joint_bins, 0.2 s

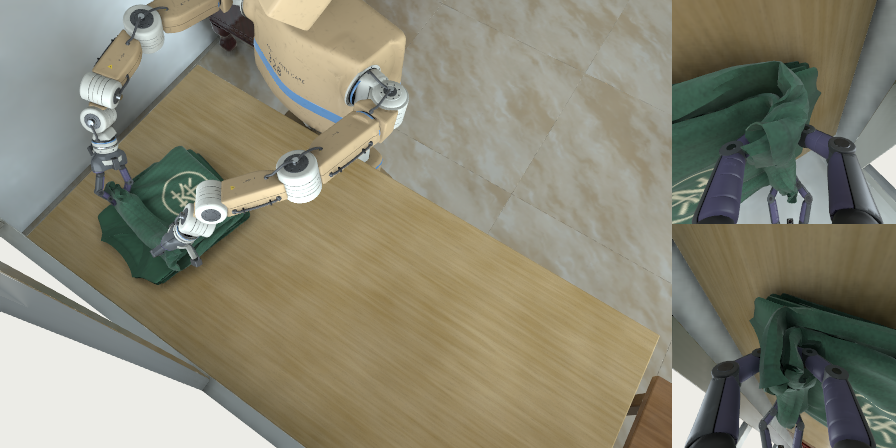R joints 99 9 -104 41 -50 18 -54, 652 -115 861, 41 40 -82, -90 0 -44, 4, tips 0 -13 145, 0 8 144. L joints 100 7 -105 44 -48 16 -48, 646 93 861, 41 -40 -82, 90 1 44, 3, tips 0 11 144, 0 -9 145. Torso joints 385. Base. Camera 650 731 2117, -28 -28 -92, -72 69 1

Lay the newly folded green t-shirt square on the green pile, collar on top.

129 118 120 108 129 141 125 1 128 122 133 128 137 135 129 119 121 110 129 140 123 0 128 135 132 128 118 135 128 128 128 128
